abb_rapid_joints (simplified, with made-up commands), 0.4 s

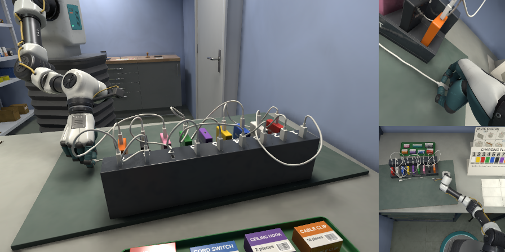R joints 20 38 61 4 -65 61, 446 -639 27, 0 0 -100, 35 -94 0, 2, tips 18 34 106, 18 57 108, 6 45 63, -10 43 56, -22 42 51. Torso joints 423. Base. Camera 781 -1106 347, -14 91 -39, 99 14 -2
MoveAbsJ [19.7,37.9,60.8,3.7,-64.8,60.7], v10, fine, tool0;
g_MoveTo 1.6;
Set_thumb [17.7,34.4,106.1];
Set_index [18.4,57.3,107.9];
Set_middle [6.5,44.7,62.5];
Set_ring [-10.0,42.9,56.0];
Set_little [-21.7,41.6,51.4];
Set_torso [422.9];
Set_base [0.0,0.0,0.0];

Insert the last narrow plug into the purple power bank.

MoveAbsJ [12.1,34.4,79.0,-1.9,-82.3,75.4], v200, fine, tool0;
g_MoveTo 0.6;
Set_thumb [17.8,41.3,102.6];
Set_index [19.4,49.6,103.8];
Set_middle [6.5,44.7,62.4];
Set_ring [-10.1,43.2,55.8];
Set_little [-21.1,40.8,52.1];
Set_base [0.0,-0.1,0.0];
